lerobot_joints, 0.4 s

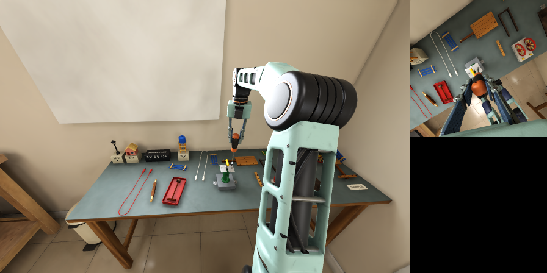R joints 29 24 22 74 -10 84 17, 539 -131 312, 0 -1 -100, -41 -91 1, 32. Torso joints 306. Base. Camera 9 118 666, 84 -16 -51, -18 -98 0
{"j1.pos": 29.1, "j2.pos": 24.2, "j3.pos": 22.3, "j4.pos": 73.6, "j5.pos": -9.9, "j6.pos": 83.7, "j7.pos": 16.6, "grip.pos": 23, "t1.pos": 305.9, "forward.pos": 0.0, "left.pos": 0.0, "turn_left.pos": 0.0}

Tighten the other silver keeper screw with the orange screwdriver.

{"j1.pos": 31.3, "j2.pos": 24.3, "j3.pos": 27.9, "j4.pos": 67.3, "j5.pos": -11.2, "j6.pos": 90.4, "j7.pos": -14.0, "grip.pos": 0, "t1.pos": 305.9, "forward.pos": 0.0, "left.pos": -0.2, "turn_left.pos": 0.0}
